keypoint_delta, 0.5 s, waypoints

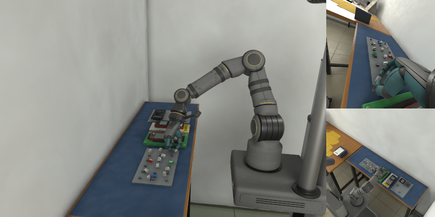R 44 530 956, 19 96 -20, -74 1 -68, 4, tips 14 26 90, 15 49 91, 5 36 58. Base. Camera 538, 0 35 94, 100 0 0

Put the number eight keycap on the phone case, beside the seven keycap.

R472479529525486474523496501t500502499i500498499m500500500
